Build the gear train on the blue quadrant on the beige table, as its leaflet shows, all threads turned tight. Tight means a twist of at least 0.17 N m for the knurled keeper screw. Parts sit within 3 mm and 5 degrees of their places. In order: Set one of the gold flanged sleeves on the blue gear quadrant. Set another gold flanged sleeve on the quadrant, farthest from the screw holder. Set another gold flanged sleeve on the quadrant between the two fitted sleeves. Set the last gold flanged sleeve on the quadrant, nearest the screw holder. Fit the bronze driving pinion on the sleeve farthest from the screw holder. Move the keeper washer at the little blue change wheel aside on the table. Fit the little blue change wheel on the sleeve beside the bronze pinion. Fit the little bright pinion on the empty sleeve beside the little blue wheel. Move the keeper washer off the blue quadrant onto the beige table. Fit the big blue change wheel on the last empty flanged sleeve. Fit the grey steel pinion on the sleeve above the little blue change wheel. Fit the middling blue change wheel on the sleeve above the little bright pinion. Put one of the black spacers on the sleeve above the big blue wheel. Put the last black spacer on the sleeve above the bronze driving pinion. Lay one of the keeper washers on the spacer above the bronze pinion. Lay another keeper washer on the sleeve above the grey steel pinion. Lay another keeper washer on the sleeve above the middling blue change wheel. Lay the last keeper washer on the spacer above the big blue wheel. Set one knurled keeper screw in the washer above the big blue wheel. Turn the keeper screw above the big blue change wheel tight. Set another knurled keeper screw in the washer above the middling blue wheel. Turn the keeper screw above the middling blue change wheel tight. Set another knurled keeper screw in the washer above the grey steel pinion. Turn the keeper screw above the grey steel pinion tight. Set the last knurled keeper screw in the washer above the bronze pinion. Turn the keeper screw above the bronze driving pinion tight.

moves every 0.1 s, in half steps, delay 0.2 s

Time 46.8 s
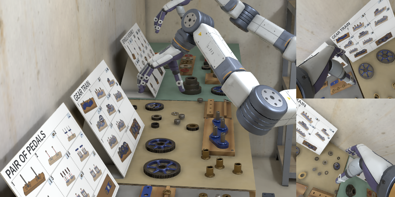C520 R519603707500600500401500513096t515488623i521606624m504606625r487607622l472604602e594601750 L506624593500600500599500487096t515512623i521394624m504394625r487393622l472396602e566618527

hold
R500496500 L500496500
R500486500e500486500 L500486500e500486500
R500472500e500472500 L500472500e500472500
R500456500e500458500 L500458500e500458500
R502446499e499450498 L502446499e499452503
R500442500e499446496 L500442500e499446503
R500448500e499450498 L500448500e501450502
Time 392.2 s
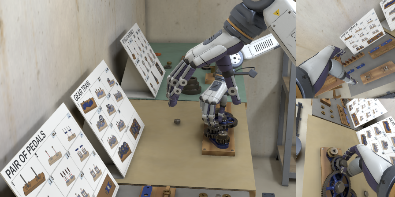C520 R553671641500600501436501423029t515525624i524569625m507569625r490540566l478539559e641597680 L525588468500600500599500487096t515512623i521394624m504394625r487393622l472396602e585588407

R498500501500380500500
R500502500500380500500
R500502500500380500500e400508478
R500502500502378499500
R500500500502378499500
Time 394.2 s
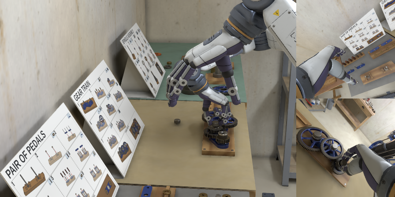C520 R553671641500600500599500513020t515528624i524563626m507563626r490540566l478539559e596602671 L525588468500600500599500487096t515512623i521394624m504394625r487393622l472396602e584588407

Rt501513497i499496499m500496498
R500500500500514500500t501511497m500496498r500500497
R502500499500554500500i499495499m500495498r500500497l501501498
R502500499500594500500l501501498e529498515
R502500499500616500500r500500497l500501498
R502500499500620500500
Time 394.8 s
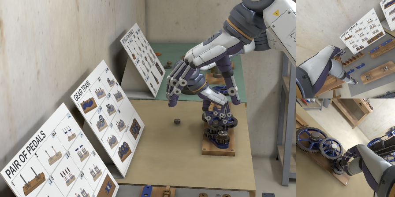C520 R553671641500600500600500500017t515530624i523563625m506563625r490540562l479539556e596602671 L525588467500600500599500487096t515512623i521394624m504394625r487393622l472396602e585588407

R502500499500622500500i500496499r500501497l500500498
R502500499498622501500
R502500499498622501500t502511497r500501498l500501498e598486527
R502498499501622502500
R499498498501622502500
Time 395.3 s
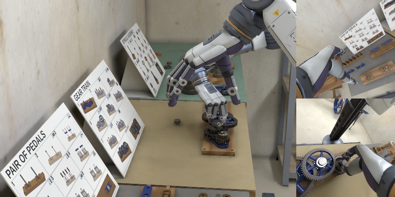C520 R553671641500600500553500416017t514530624i524562625m507563625r490540558l479540553e611602677 L525588468500600500599500487096t515512623i521394624m504394625r487393622l472396602e584588407

R501498497501620502500r500501499l500501499
R500498500499614503500
R500498500499608503500
R500498500501594502500r499502499
R499498498501580502500
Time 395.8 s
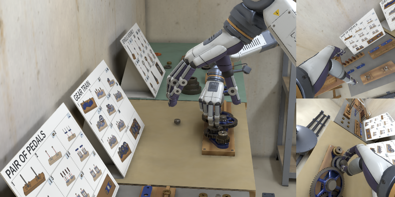C520 R553671641501600501457501410017t514530624i524562625m507563625r490542556l478542551e635598680 L525588468500600500599500487096t515512623i521394624m504394625r487393622l472396602e585588407

R499498498501570502500
R500498500501568502500
R499498498500568500500
R499498498500570500500
R500498500500572500500
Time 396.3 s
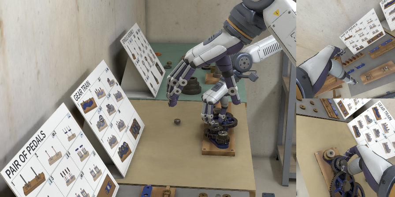C520 R553671641500600501410500457017t515530624i524563625m507563625r490543556l478542551e646595680 L525588468500600500599500487096t515512623i521394624m504394625r487393622l472396602e585588407

R500498500500578500500
R500498500500586500500
R499498498501598502500
R498498501501610502500e403524502
R498500501500618500500
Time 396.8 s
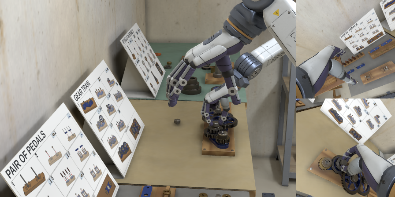C520 R553671641501600500402501518017t515531624i524563625m507563625r490543556l478542551e643596680 L525588468500600500599500487096t515512623i521394624m504394625r487393622l472396602e585588407

R498500501502622499500t503510497i499495498m499494498
R498500501501622497500
R498500501501622497500e379528468
R500500500501606497500
R500498500501564497500
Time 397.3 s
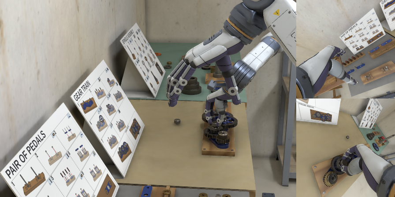C520 R553671641499600499459500591017t515530624i524562625m506562625r490543556l478542551e617603678 L525588467500600500599500487096t515512623i521394624m504394625r487393622l472396602e585588407

R500500500501524497500
hold
hold
R500500500499498498500t502509498i499496499m500497499
R500500500500488500500t500504499i500499499m500499499
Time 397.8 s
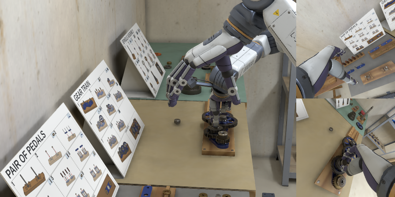C520 R553671641500600500506500600017t516530624i524562625m506562625r490543556l478542551e605606674 L525588468500600500599500487096t515512623i521394624m504394625r487393622l472396602e585588407

R500500500498454501500t500499500i500501500m500501500
R500500500498416501500t500497500i500503500m500503500
R503498501500390500500t500496500i500504500m500504500
R502498499500380500500i500503500
R502498499500378500500i500502500m500503500r500499502l500499501
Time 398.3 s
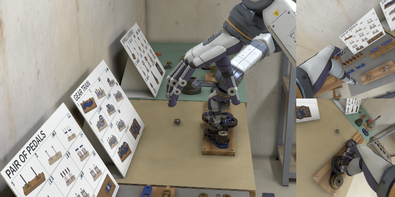C520 R552671641500600500478500598021t516528624i524564625m506564625r490543556l478542551e611605677 L525588467500600500599500487096t515512623i521394624m504394625r487393622l472396602e585588407

R502498499500378500500i500502500r501496503l501498505
R502498499500388500500t499499500r500499505l500499503
R502498499498398501500i500501501r500499503l501498505
R500500500496408501500r500501505l500500503
R499500503496420501500l500500503
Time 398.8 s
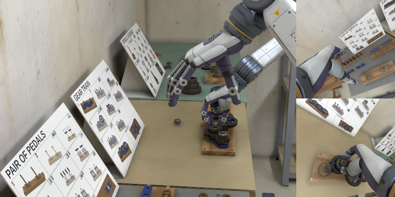C520 R553671641501600501406501535027t516525624i524568625m506568625r490540559l478541554e639597680 L525588468500600500599500487096t515512623i521394624m504394625r487393622l472396602e585588407

R499500503498426501500r500501503l500500502
R498500501499430503500r500500502
R501500502499432503500
R501500502500432500500r500499501l501500501
R500500500500430500500r500499501
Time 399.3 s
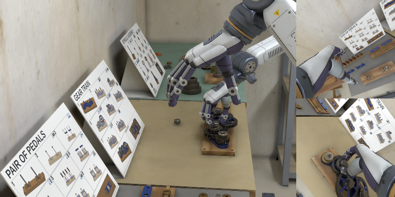C520 R553671641501600500405501468028t515525624i524568626m506568625r490541565l478540558e647595680 L525588468500600500599500487096t515512623i521394624m504394625r487393622l472396602e585588407

R497500499500424500500l501499501
R499500498498410501500
R499500498498398501500
R499500498498388501500e410518500
R500502500500382500500
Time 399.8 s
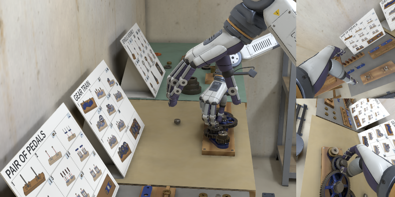C520 R553671641500600501442501419028t515525624i524568626m506568625r490540566l479539560e639597680 L525588468500600500599500487096t515512623i521394624m504394625r487393622l472396602e585588407

R498500501502378499500
R500502500502378499500e397512481
R500502500502378499500
R501502502502380499500
R500502500502378499500e419504471
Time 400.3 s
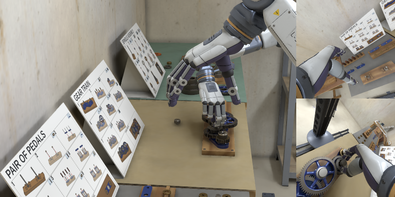C520 R553671641499600500535500406028t515525624i524568626m506568625r490540566l479539560e617601678 L525588468500600500599500487096t515512623i521394624m504394625r487393622l472396602e585588407

R500502500502376499500
R498500501502378499500
R500502500502390499500e459494481
R500500500503430501500
R501500502503470501500
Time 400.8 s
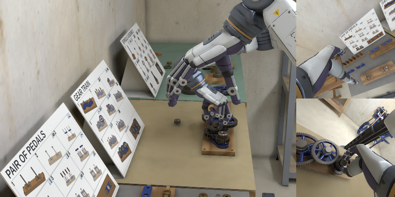C520 R553671641500600499598500481028t515525624i524568626m506568625r490540566l479539560e598602672 L525588468500600500599500487096t515512623i521394624m504394625r487393622l472396602e585588407

hold
hold
hold
hold
Rt500506501i500494500m501494501
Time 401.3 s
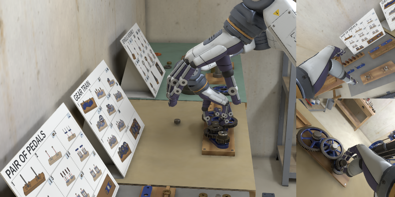C520 R553671641500600500599500513028t515525624i524568626m506568625r490540566l479539560e595601671 L525588468500600500599500487096t515512623i521394624m504394625r487393622l472396602e584588407

Rt500510501m501491501
Rt500505500i500494500m500495500
Ri500498499m500499499
Rt501507497i499497499m500498498r500500499l500500499
Rt501511497i499496499m500495498r500500497l500500497
R500500500500510500500t501509497i499497499m500496498l501500497
R500500500500550500500t501508498r500500497
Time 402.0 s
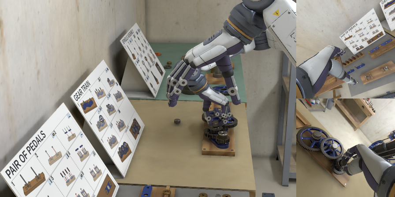C520 R553671641500600500599500512019t515529625i524563625m507563625r490540566l479539560e595601671 L525588468500600500599500487096t515512623i521394624m504394625r487393622l472396602e584588407

R500500500500590500500r500500497l501500497
R501500502500616500500m499497499r500500497
R503500501500622500500r500500497l500500498e561498526
R502500499498620501500t501509498r500500497l500501498
R502500499498620501500t502510498i499496499m500496499
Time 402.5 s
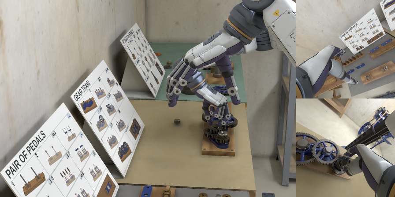C520 R553671641500600500593500463018t515529624i524562625m506563625r491540561l480539555e600603673 L525588468500600500599500487096t515512623i521394624m504394625r487393622l472396602e584588407

R502498499498620501500t502511497i499495499r499501498l500501498
R502498499500622500500t502512497
R502498499501620502500l500501499
R501498497501620502500t502511497m500495498r500501499
R501498497501612502500l500501499
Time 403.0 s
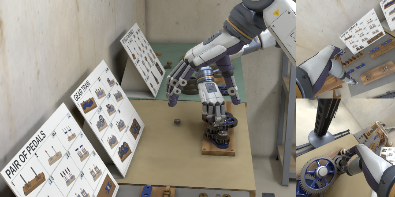C520 R553671641501600500517500402017t514530624i524562625m506563625r490540558l479540552e620601679 L525588468500600500599500487096t515512623i521394624m504394625r487393622l472396602e585588407

R501498497501606502500
R501498497501592502500r500501499
R501498497501580502500
R499498498501572502500
R499498498501570502500
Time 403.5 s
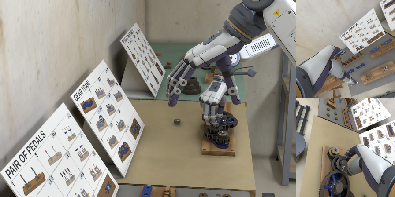C520 R553671641501600500432501427017t514530624i524563626m506563625r490541556l478541551e641597680 L525588468500600500599500487096t515512623i521394624m504394625r487393622l472396602e585588407

R501498497501568502500t502510497m500496498r500501500
R501498497500568500500t502507499i499496499m500497499
R500498500500570500500t502507498
R500498500500576500500t502509498i499495498m500495498
R500498500500586500500
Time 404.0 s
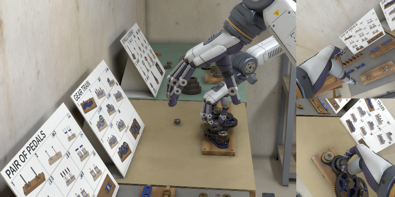C520 R553671641500600500403500477017t514530624i524563626m506563625r490543556l478541551e647595680 L525588468500600500599500487096t515512623i521394624m504394625r487393622l472396602e584588407

R497498499500594500500t502507498i500496498m500496498
R498498501501606502500t502508498i499495498m500495498e412524503
R498498501501614502500t502509497
R498498501502622499500t502511497i499494499e367528488
R498500501501624497500
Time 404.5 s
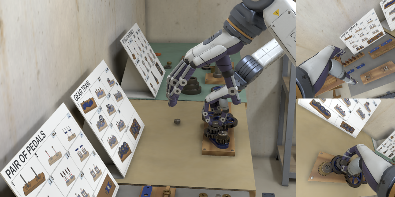C520 R553671641500600499412501548017t514530624i524563625m506563625r490543556l478541551e637599680 L525588468500600500599500487096t515512623i521394624m504394625r487393622l472396602e585588407

R498500501501624497500
R500500500501612497500e401526469
R500500500501570497500
R500500500501530497500
hold
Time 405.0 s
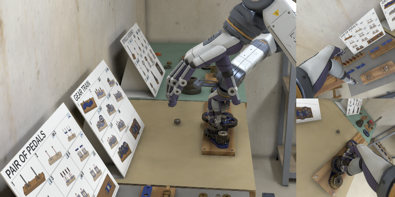C520 R553671641499600500493500600017t514530624i524562625m506563625r490543556l478541551e609606676 L525588467500600500599500487096t515512623i521394624m504394625r487393622l472396602e584588407

Rt503510498i499496499
Rt503507498i499497499m500497499
Rt501504499i500499499m500499499
R500500500500496500500t499500500i501500500m500501500
R500500500500470500500t500498500i500502500m500502500
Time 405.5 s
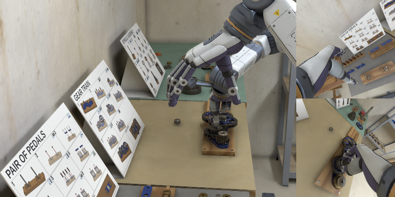C520 R553671641500600500506500600017t514529624i524562625m506563625r490543556l478541551e605606674 L525588467500600500599500487096t515512623i521394624m504394625r487393622l472396602e585588407

R500500500498430501500t500496500i500504500m500504500
R502500499498396501500t500496500i499504500m500504500
R502498499500382500500i500504500r500499501l500499501
R502498499500378500500t501499500i500503500m500502500r500499504l501498503
R502498499500378500500l500498505
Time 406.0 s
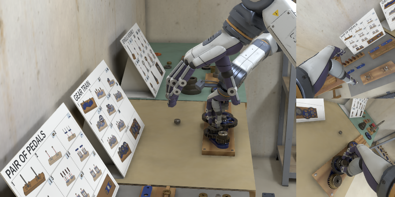C520 R552671641500600500468501595026t514525624i524566625m506567625r490543556l478541551e614604678 L525588467500600500599500487096t515512623i521394624m504394625r487393622l472396602e585588407

R502498499498384501500r500499507
R502498499499394503500l500500502
R500498500499404503500r500499504l501500502
R500498500498416501500
R499500503498424501500r500500501l500500502
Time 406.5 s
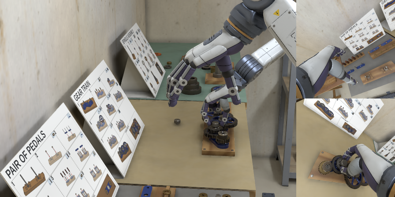C520 R553671640501600500403501526029t515525624i524569625m506569625r490541564l478539556e641597680 L525588467500600500599500487096t515512623i521394624m504394625r487393622l472396602e585588407

R499500503498430501500l500500502
R499500503499430503500
R498498501500432500500
R500500500500432500500l500500501
R499500498500428500500
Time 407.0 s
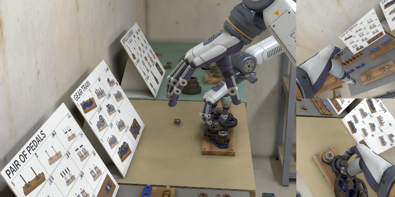C520 R553671641501600500408501462029t515524624i524569625m506569625r490540566l479539559e646595680 L525588467500600500599500487096t515512623i521394624m504394625r487393622l472396602e585588407

R499500498498416501500
R499500498498402501500
R500500500498390501500e417516501
R500502500500384500500
R498500501500380500500e393514489
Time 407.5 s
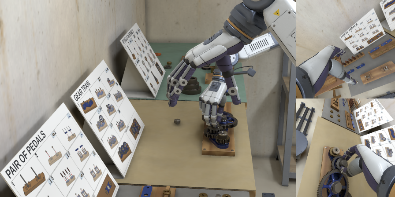C520 R553671641500600500451500413029t515524624i524569625m506569625r490540566l478539560e637598680 L525588468500600500599500487096t515512623i521394624m504394625r487393622l472396602e585588407

R499504498500380500500
R500502500502378499500
R500502500502378499500e402508473
R501500502502378499500
R499500503502378499500
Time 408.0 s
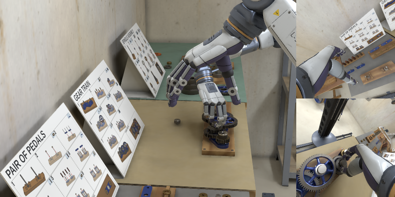C520 R553671640499600499546500411029t515524624i524569625m506569625r490540566l478539560e614602678 L525588468500600500599500487096t515512623i521394624m504394625r487393622l472396602e585588407

R500502500502378499500e439496474
R500502500502380499500
R500500500503412501500
R500500500502456499500
hold
